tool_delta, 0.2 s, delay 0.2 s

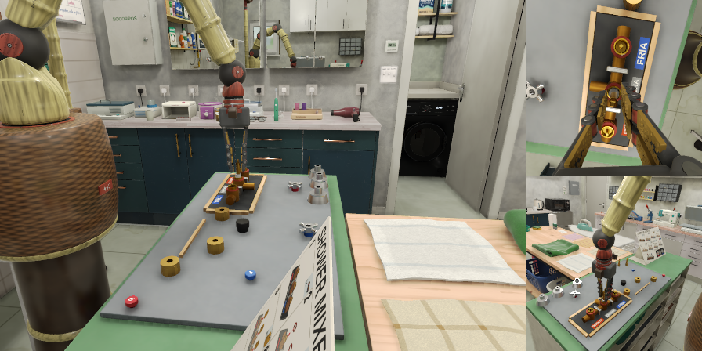R -87 322 1022, 2 99 -12, -100 1 -6, 23. Base. Camera 1307, -1 33 94, 100 2 0

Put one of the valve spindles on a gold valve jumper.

R527496449501500498504 B500500500
